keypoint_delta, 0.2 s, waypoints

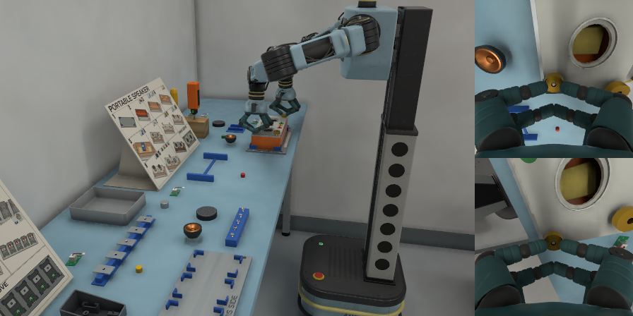R 206 532 1742, 6 99 11, -90 0 44, 13, tips 18 -15 106, 19 14 106, -19 4 107, -19 -5 107. L 63 532 1507, -4 99 -12, 97 1 -26, 13, tips 19 14 106, 19 -15 106, -19 -4 107, -19 5 106. Base. Camera 597, 0 39 92, 100 1 0

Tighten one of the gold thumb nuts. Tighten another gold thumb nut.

R500506498495499495528499495t500513491i500480483m500482481r500519481 L499506502473499499505499506t500487491i500519484m500518483r500483483 B500500500
